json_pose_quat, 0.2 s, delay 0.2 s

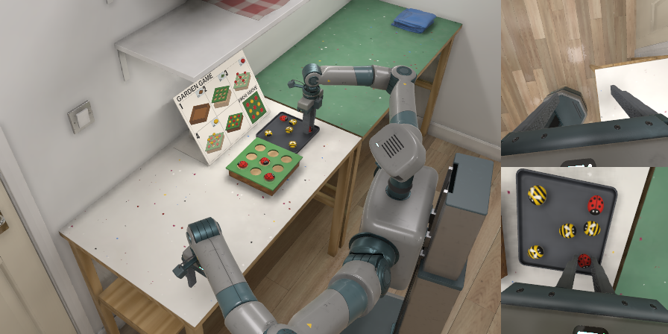R 476 -541 21, -1 0 -100, -20 -98 0, 32. L 446 410 172, 0 0 -100, 97 -24 0, 128. Base. Camera 26 1073 1390, 29 -66 -69, -92 -39 -2
{"right": {"position": [0.476, -0.541, 0.021], "rotation": [0.000, -0.995, 0.102, 0.003], "gripper": 0.032}, "left": {"position": [0.446, 0.410, 0.172], "rotation": [0.001, 0.787, 0.617, 0.001], "gripper": 0.128}, "base": [0.000, 0.000, 0.000]}

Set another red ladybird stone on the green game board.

{"right": {"position": [0.476, -0.534, 0.066], "rotation": [-0.001, -0.995, 0.102, -0.001], "gripper": 0.022}, "left": {"position": [0.446, 0.410, 0.173]}}
